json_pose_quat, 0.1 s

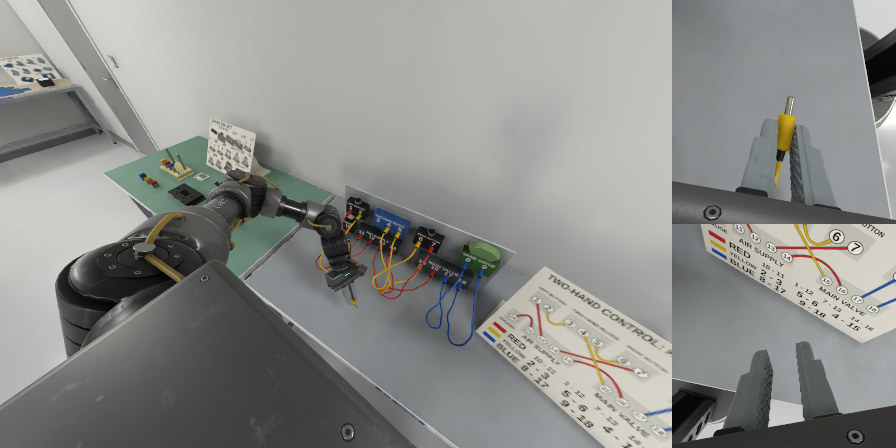R 517 -381 342, 22 11 -97, 48 -88 1, 20. L 409 225 103, -17 -47 -86, -97 26 5, 12. Base. Head 39 46. Camera 113 51 809, 54 44 -72, 63 -78 0
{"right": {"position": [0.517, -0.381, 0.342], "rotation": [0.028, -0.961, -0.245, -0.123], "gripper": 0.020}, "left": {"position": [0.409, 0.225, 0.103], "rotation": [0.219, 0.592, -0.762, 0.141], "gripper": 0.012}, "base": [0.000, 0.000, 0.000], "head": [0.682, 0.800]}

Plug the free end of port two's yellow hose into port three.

{"left": {"position": [0.427, 0.234, 0.114], "rotation": [0.211, 0.659, -0.706, 0.151], "gripper": 0.000}, "head": [0.680, 0.800]}
